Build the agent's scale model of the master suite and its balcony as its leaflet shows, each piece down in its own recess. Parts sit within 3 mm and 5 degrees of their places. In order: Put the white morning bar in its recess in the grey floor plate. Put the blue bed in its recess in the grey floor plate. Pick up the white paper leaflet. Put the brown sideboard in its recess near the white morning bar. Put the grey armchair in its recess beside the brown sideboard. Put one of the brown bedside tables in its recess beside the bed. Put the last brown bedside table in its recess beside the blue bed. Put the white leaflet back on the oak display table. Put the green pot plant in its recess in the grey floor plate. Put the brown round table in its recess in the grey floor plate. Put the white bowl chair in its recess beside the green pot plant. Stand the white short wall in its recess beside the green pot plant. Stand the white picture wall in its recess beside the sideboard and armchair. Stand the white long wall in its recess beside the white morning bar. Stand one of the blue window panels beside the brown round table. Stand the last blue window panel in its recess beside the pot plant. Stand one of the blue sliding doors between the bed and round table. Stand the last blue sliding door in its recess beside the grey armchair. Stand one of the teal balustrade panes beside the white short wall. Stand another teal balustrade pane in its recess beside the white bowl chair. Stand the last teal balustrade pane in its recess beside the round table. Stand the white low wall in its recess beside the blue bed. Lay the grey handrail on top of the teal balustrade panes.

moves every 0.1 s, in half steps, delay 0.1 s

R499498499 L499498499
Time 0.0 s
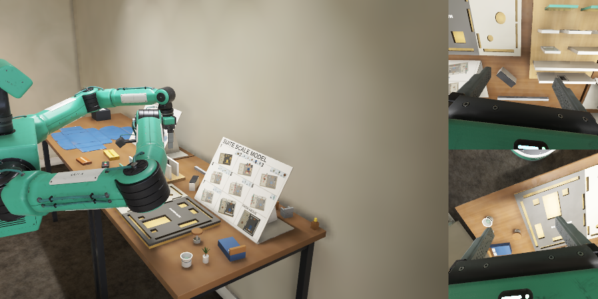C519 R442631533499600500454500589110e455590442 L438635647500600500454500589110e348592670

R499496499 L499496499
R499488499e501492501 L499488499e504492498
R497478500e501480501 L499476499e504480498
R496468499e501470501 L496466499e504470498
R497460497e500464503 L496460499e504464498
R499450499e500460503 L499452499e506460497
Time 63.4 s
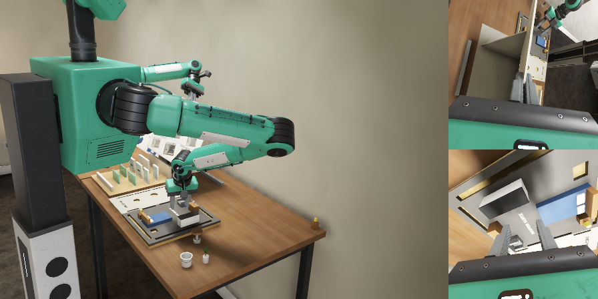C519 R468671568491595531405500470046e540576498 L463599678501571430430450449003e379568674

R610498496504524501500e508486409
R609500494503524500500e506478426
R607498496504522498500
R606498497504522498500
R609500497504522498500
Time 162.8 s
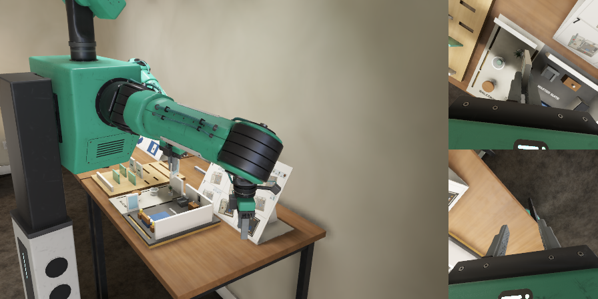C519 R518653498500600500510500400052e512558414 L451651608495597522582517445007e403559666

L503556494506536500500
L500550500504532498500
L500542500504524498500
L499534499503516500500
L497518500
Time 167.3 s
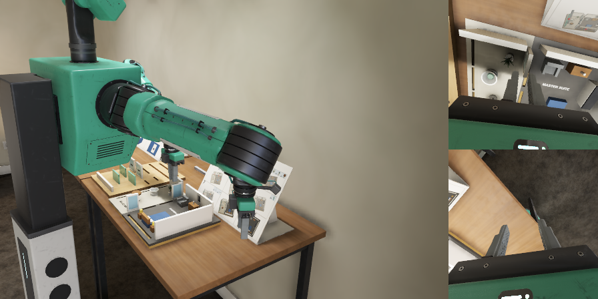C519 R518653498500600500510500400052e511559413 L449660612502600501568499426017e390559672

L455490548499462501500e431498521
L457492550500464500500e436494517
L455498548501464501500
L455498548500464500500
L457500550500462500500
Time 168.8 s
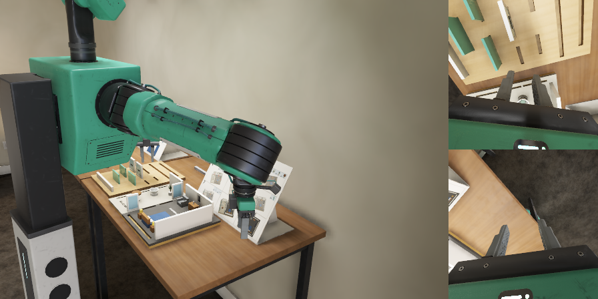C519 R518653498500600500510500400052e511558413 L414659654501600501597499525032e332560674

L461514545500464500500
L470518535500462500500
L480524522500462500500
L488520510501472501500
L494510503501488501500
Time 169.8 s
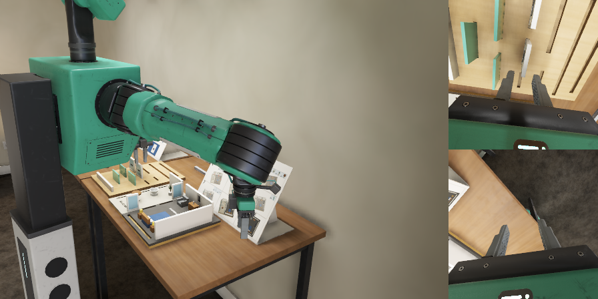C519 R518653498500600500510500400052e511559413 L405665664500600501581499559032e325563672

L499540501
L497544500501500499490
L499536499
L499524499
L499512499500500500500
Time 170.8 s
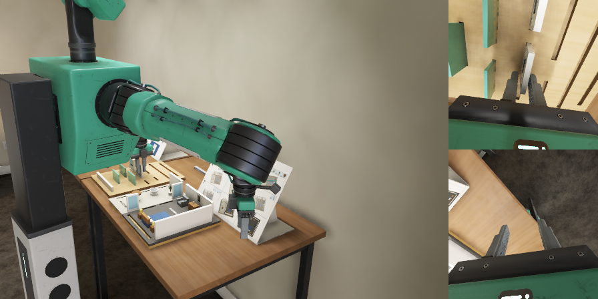C519 R518653498500600500510500400052e511559413 L405677664500600501581499559007e329568673

hold
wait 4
L500498497
Le509496502
hold
hold
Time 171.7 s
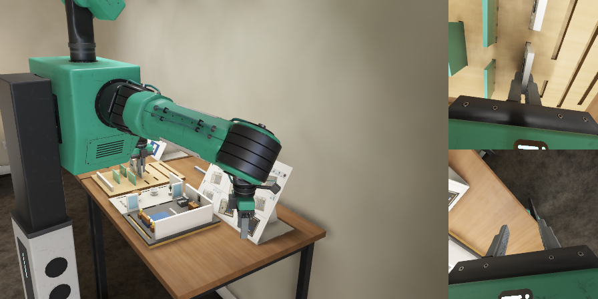C519 R518653498500600500510500400052e511559413 L405677664500600501581499559007e330567673

hold
L499474499
L499450499500498500500
L501436493500484497500
L504432484501470496500
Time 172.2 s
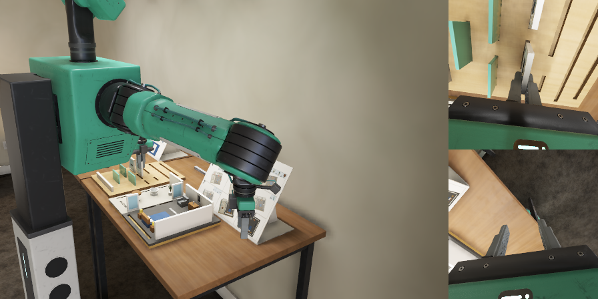C519 R518653498500600500510500400052e511559413 L406668663501600501578498563007e326564672

L511436467500464494500
L519444453500464494500
L522458441501464496500e516490506
L524472433501464496500
L525484428501466496500
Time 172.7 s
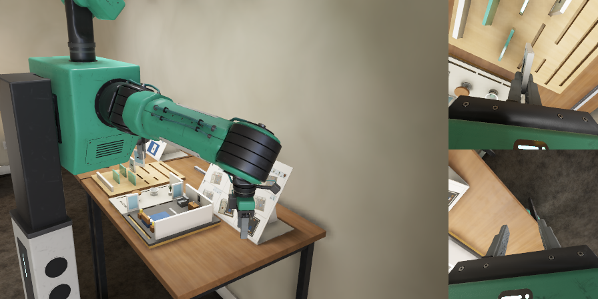C519 R518653498500600500510500400052e511558413 L411655650506600504551494586007e326562672

L524490427501464496500
L524494427503464494500
L527496427503464494500
L525496428503464497500e576522513
L524496427503464497500e584522509
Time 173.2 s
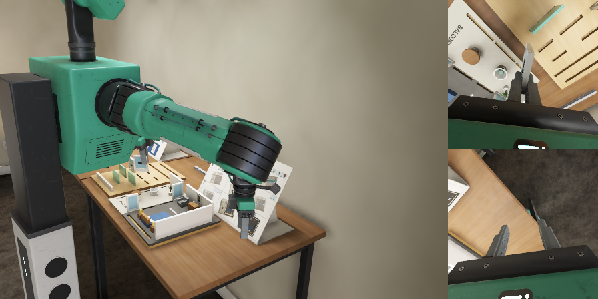C519 R518653498500600500510500400052e511559413 L419653630508599509519490598007e343567676

L524496427504464496500
L523496428504464496500
L523496428504464496500
L523498428506464497500
L524500430506464497500e607544476
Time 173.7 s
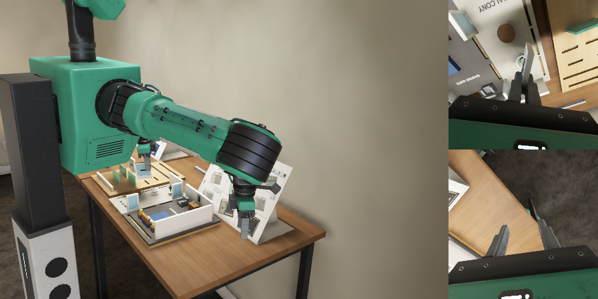C519 R518653498500600500510500400052e511559413 L426652610508598516484485598007e368578674

L524504430504464498500
L523514431504464498500
L519524436507464498500
L514534450507464498500
L509542467504466498500
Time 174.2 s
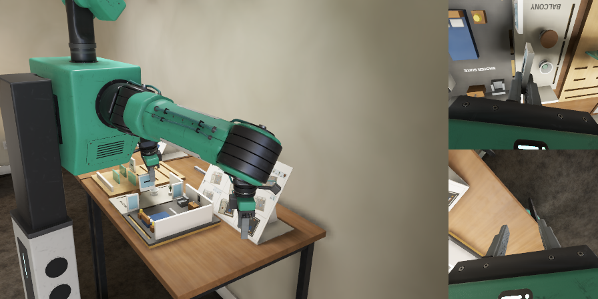C519 R518653498500600500510500400052e511559413 L433658592502597523451481585007e392594663

L504542481503474497500
L498534493501484499500e506522484
L497520497
L497506500500498500500
hold
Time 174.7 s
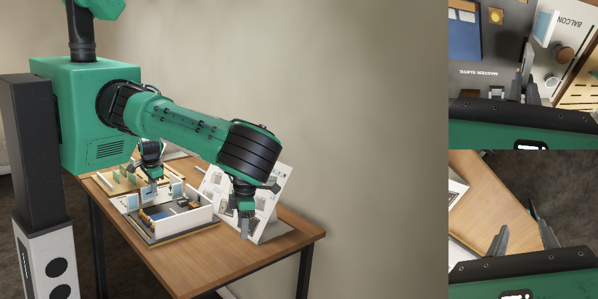C519 R518653498500600500510500400052e511559413 L434665589499597525439480577007e394601659

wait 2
L497498500
L497506500
L496520499501500499500
L496526499
L497522500
L497516500
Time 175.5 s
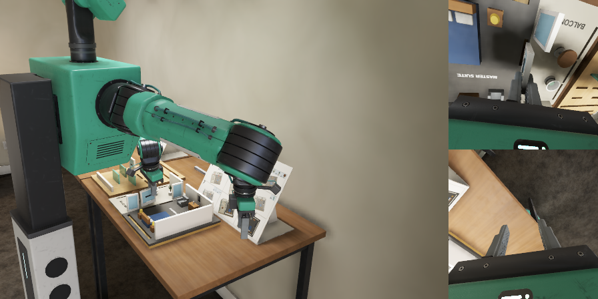C519 R518653498500600500510500400052e511559413 L433670589500597526439479577007e394603658

L497512500
L499506499
L498502496
L498500496
L497500494
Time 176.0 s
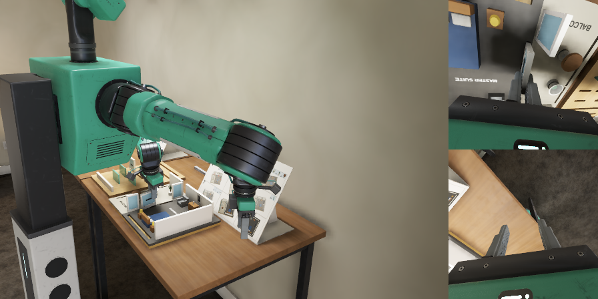C519 R518653498500600500510500400052e511559413 L433672589500597526440479577007e394604658

L494502495496500496500
L490502499485502489500
L490502505475504488500
L490506507469504493500e431478537
L495512509472502501500e447478528
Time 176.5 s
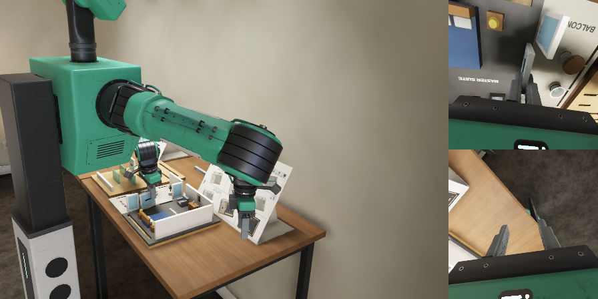C519 R518653498500600500510500400052e511559413 L433673589506598517440489580007e386603661

L500516506479500511500
L501514501486500512500
L500506500
hold
hold
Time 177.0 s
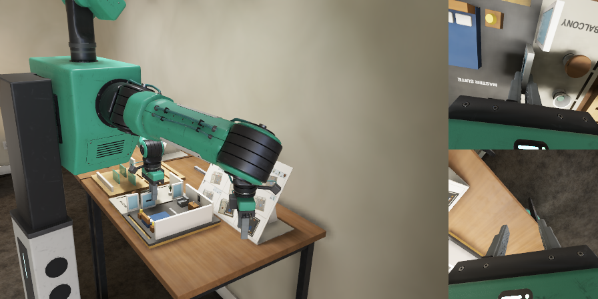C519 R518653498500600500510500400052e511559413 L433675591500600501441499581007e380600665

L497502497499500499513
hold
hold
L499498501
L497472503
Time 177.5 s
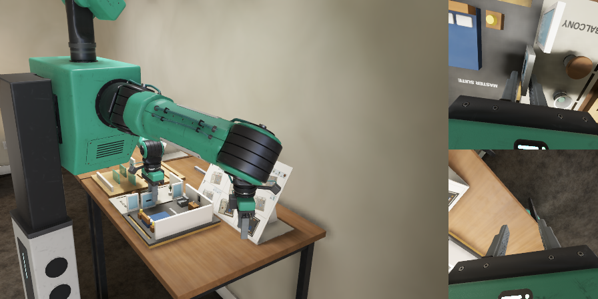C519 R518653498500600500510500400052e511559413 L433676591500600500441500581020e380600665

L497428500
L492412514501508499500
L480432539500524500500e474436531
L471458561500534500512
L465478574500538500500
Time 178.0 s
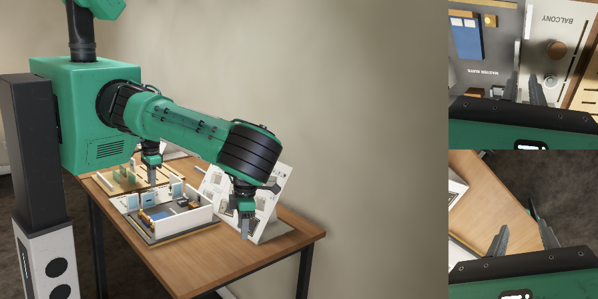C519 R518653498500600500510500400052e511559413 L430659599501600500454500589024e373587671

L463490578500538500500
L462496579500536500500
L462498579501536501500
L464500581501536501500e422454507
L463500578500536500500
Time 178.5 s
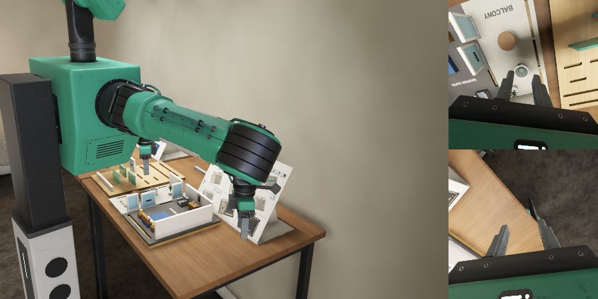C519 R518653498500600500510500400052e511559413 L420658621500600500488500599032e349574676

L465500579500538500500
L463500578500538500500
L463500578500536500500
L463500578501536499500
L464500581503536500500
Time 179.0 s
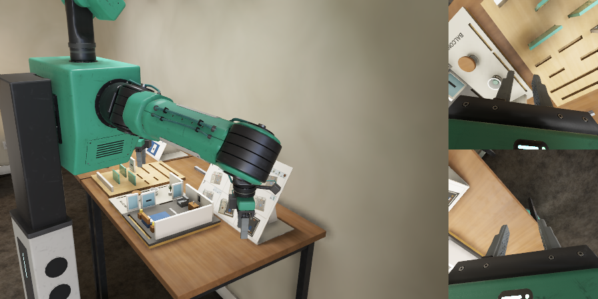C519 R518653498500600500510500400052e511559413 L410658643500600500524500597032e328567673

L464498581501538501500
L465500579500538500500e458480486
L465502579501536499500
L465502579503536500500
L465504576503538500500
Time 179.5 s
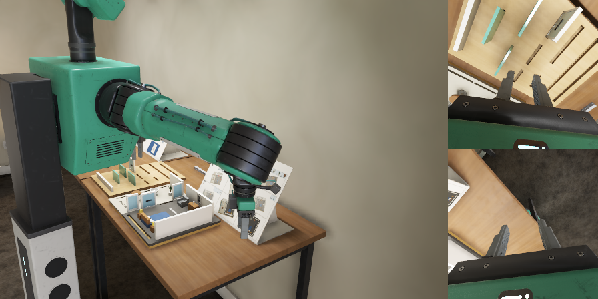C519 R518653498500600500510500400052e511559413 L401658663500600501553499585032e318563669

L465510576501538499500
L470520565500536500500
L479528546503536500500
L488526525503530500500
L495512509
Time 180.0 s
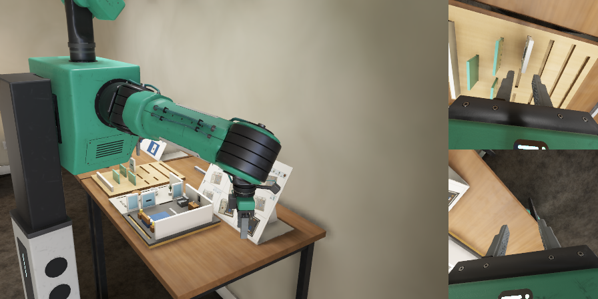C519 R518653498500600500510500400052e511559413 L393664681500600501580499560032e312563667

L497500500
hold
L499498499500500500500
hold
hold
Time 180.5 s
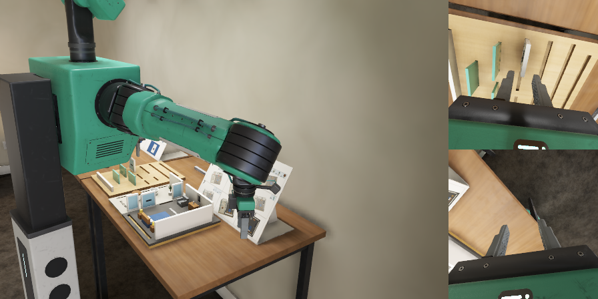C519 R518653498500600500510500400052e511559413 L393665681500600501581499559032e313563667

L499514499
L497532497
L497542497e523506510
L497546500500500500490
L500536500
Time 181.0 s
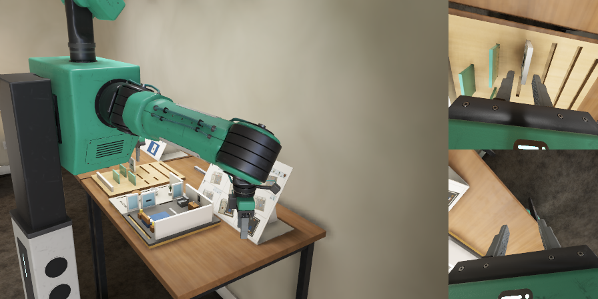C519 R518653498500600500510500400052e511559413 L393672681500600501581499559028e315564668

L497524497
L499510499
hold
hold
L499498499500500500478
hold
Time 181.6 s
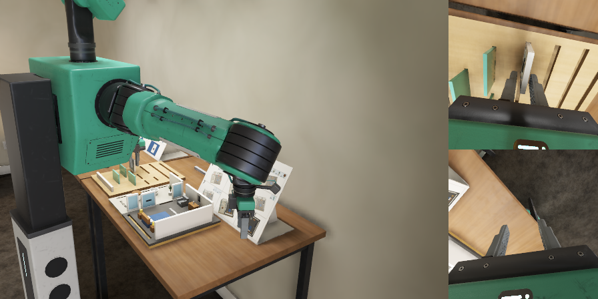C519 R518653498500600500510500400052e511559413 L393677681500600501581499559022e318566669

hold
hold
hold
hold
L499476499
L500448497500502500500
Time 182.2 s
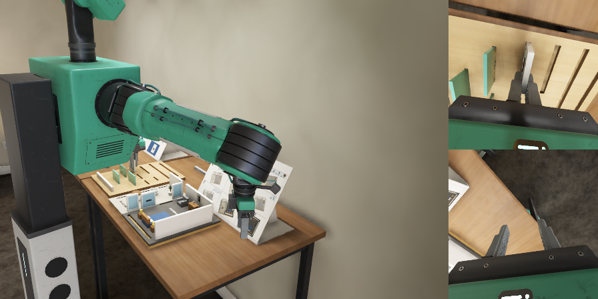C519 R518653498500600500510500400052e511559413 L393675681500600501581499559007e317566669

L505426488499516501500
L512416475496530502500
L525424452494536503500
L536440435494536503500
L542460422494536503500e540488518
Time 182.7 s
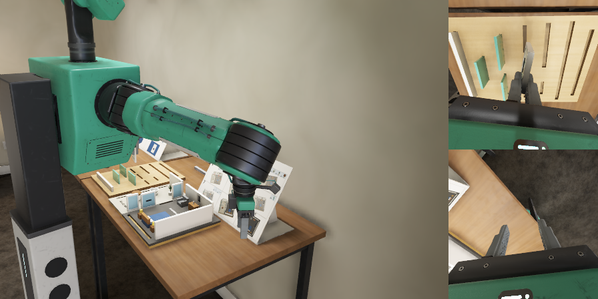C519 R518653498500600500510500400052e511559413 L398656672498600498593502536007e314561668

L546474415494538503500e553494522
L548484413493538505500e566498526
L546490412495536506500
L546490412496536504500
L546488412496536504500
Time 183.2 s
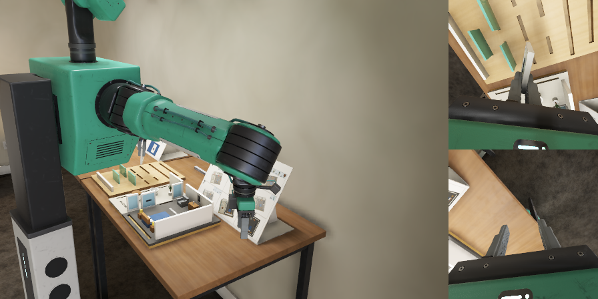C519 R518653498500600500510500400052e511559413 L412651648492600495600508501007e333561674

L546490412496536504500
L548490413496536504500e605502513
L546490415497536506500e613502507
L546490415497536506500e617502500
L546490415497536506500e620506491
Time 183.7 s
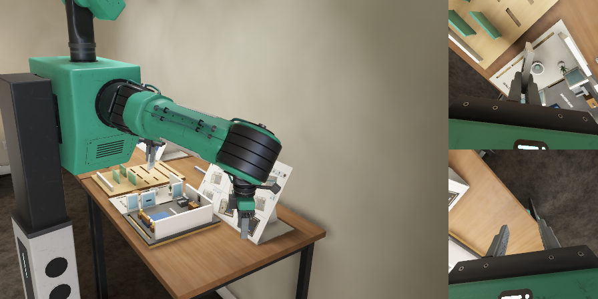C519 R518653498500600500510500400052e511559413 L425649624485599497593513466007e363562677

L548490416499536504500e618506484
L545494416499536504500e623504473
L546502418499536504500e620512464
L544518420499536507500e616522457
L538538429500536506500
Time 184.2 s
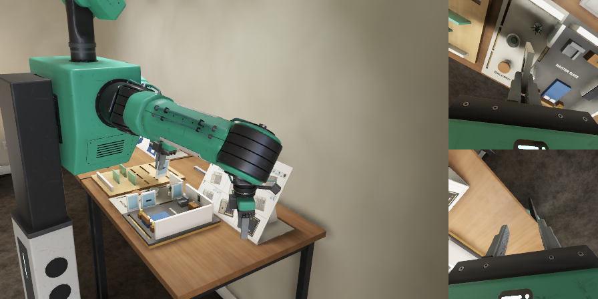C519 R518653498500600500510500400052e511558413 L439649601479598502575518436007e396565669

L528556449500536506500
L516564471500534503500
L504558487500526503500
L498540496501514501500
L499520499500506500500
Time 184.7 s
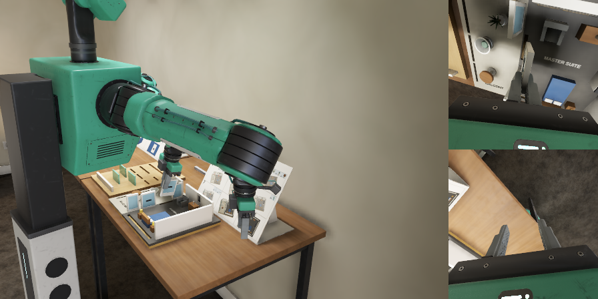C519 R518653498500600500510500400052e511559413 L444664593476597509555521419007e411575660

hold
hold
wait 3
L496498502
hold
hold
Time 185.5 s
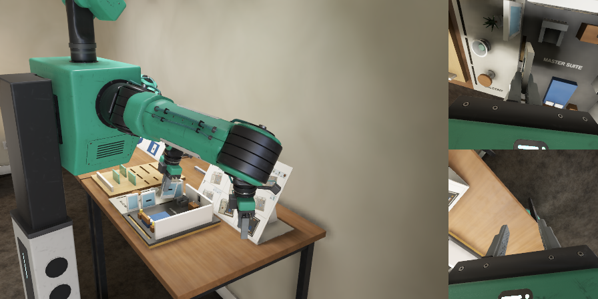C519 R518653498500600500510500400052e511559413 L444665593476597509554521419007e411575660

hold
L490504510500502497500
L485508516
L486514515501500499500
L492522509
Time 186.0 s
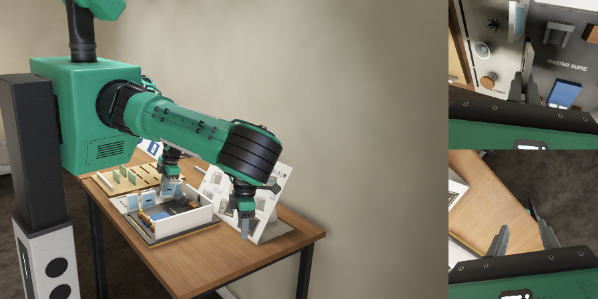C519 R518653498500600500510500400052e511559413 L442667595477597509554520418007e408576661

L497522503
L499516501
L497512500
L497510500
L499504499
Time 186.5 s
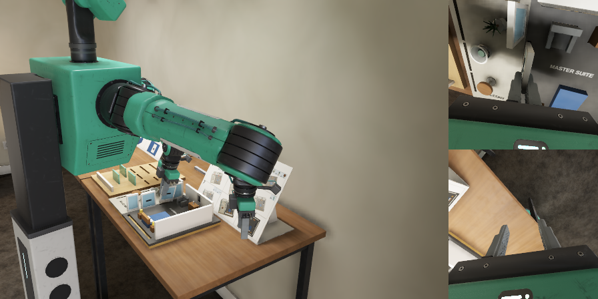C519 R518653498500600500510500400052e511559413 L442672596477597509554521418007e408578661

L501502499
hold
L503500500497500497500
L502500504490498490500
L498500509482496484500
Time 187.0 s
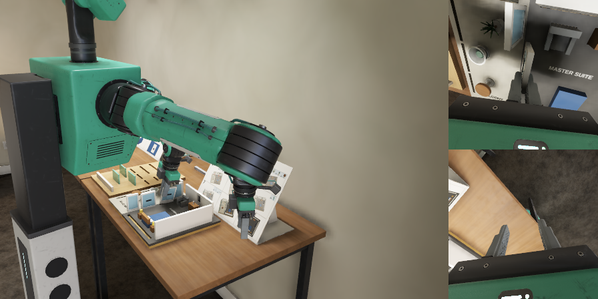C519 R518653498500600500510500400052e511559413 L443673596478597508555519419007e408579661

L495504509482496478500e439498534
L490510507488498472500
L490514502499498475500
L491516498506500481500
L494510497507500490500
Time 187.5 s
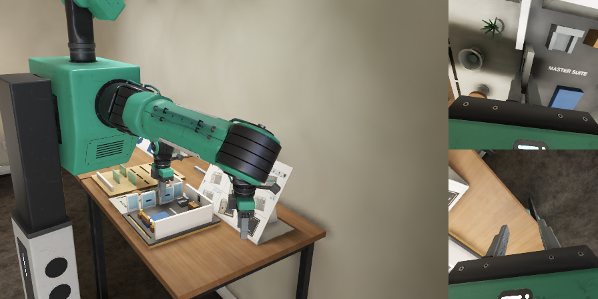C519 R518653498500600500510500400052e511559413 L440675597500600500558500419007e394581667

hold
hold
hold
L497504500497500500513
hold
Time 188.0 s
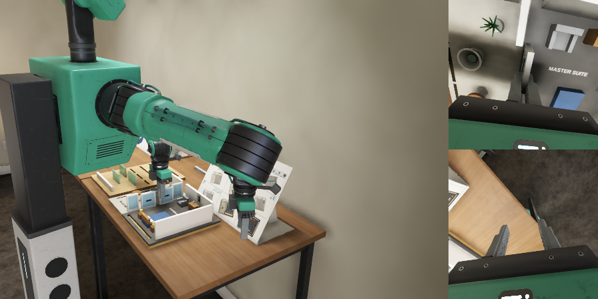C519 R518653498500600500510500400052e511559413 L440676596501600501558500419015e394581667

hold
hold
L497472500
L497428500
L488412508500492500500
